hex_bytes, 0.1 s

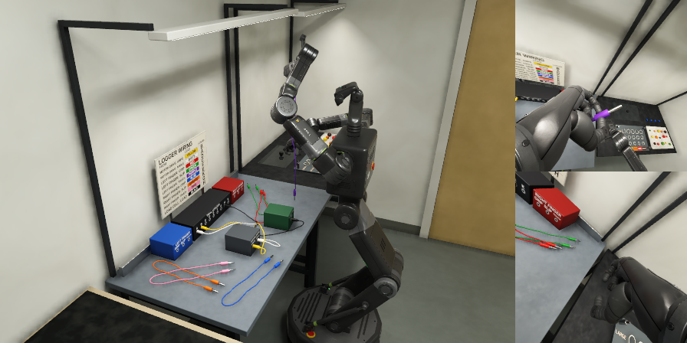R 203 947 2228, 0 100 0, -95 0 32, 16, tips 17 25 106, 17 69 107, 6 44 74, -10 40 66, -22 39 60. L 184 421 2004, 33 58 74, 94 -27 -20, 0, tips 18 -37 105, 18 -59 107, 6 -45 62, -10 -43 56, -22 -42 51. Base. Camera 1947, 0 43 90, 100 1 0

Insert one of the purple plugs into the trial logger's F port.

800800800800800800D3C8008008008008008008008008008008008008008008007D782E8797B772D908FEC800800800800800800800800800800800800800800800800800800
